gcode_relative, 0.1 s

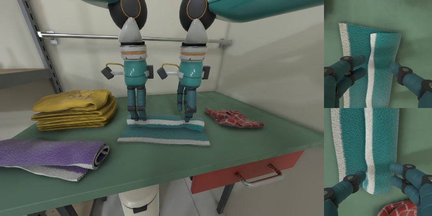R 505 -72 923, 14 -1 -99, 99 2 14, 37, tips 0 -28 146, 12 26 147, -12 26 146. L 506 62 925, 14 -1 -99, 99 0 14, 36, tips 0 27 145, 12 -26 147, -12 -26 147. Base. Head 0 24. Camera 201 0 1071, 91 0 -41, 0 -100 0

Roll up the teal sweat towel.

T1 G91 G1 X4.8 Y-0.5 Z0.7 A-0.2 B2.5 C-0.5 S36.6
T2 G91 G1 X6.5 Y-0.2 Z0.4 A-0.1 B2.6 C-0.6 S36.5
